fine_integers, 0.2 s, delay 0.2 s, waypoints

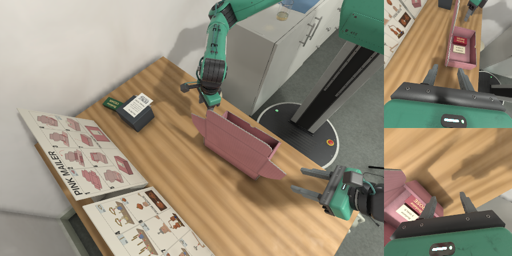R 597 -356 111, 6 -11 -99, -41 -91 8, 60. L 667 54 215, 3 -71 -71, -100 -7 2, 50. Base. Camera 952 -47 770, -33 -37 -87, -68 73 -6
59702,-35560,11062,29736,-6342,1219,5994,66749,5408,21528,18267,-16899,7367,5048,0,0,0

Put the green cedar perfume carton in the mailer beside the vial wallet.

59472,-47605,10742,27908,-10694,1860,6394,66747,5382,21506,18270,-16901,7363,5048,2,-9,-12
